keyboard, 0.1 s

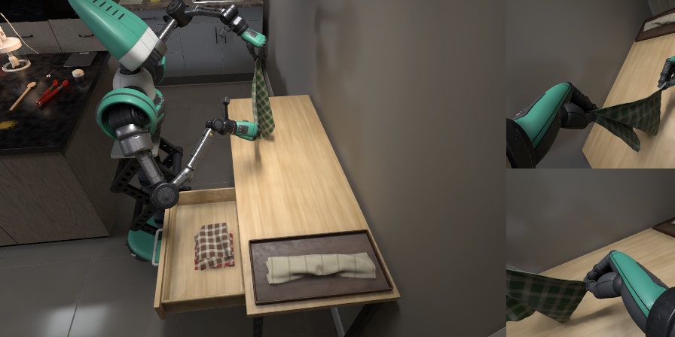R 17 805 1078, 36 54 76, 91 -4 -40, 0, tips 13 41 124, 20 51 126, 2 47 125, -13 47 121, -28 49 109. L 28 594 1260, 20 98 8, -88 15 45, 0, tips 15 -43 124, 25 -49 125, 5 -49 127, -12 -46 122, -28 -49 109. Base. Camera 1863, 0 70 71, 100 0 0

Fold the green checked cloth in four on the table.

R> d1 r6 s8 k2 q1 L> f2 k2 q2
